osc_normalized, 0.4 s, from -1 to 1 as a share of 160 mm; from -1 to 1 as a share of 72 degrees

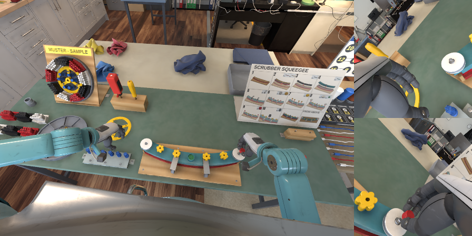R 370 -225 113, 4 0 -100, 99 11 4, 10, tips 14 34 124, 24 58 126, 6 61 125. L 331 293 128, 0 0 -100, -98 18 0, 38, tips 15 -20 124, 23 -73 125, 7 -73 125. Base. Camera 97 10 682, 57 8 -82, 14 -99 0

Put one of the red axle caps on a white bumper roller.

[-0.004, 0.020, -0.142, 0.000, 0.000, 0.000, 1.00, 0.000, 0.000, 0.000, 0.000, 0.000, 0.000, 0.000, 0.000, 0.000, 0.000, 0.000, 0.000, 0.000, 0.000, 0.000, 0.21, 0.000, 0.000, 0.000, 0.000, 0.000, 0.000, 0.000, 0.000, 0.000, 0.000, 0.000, 0.000]
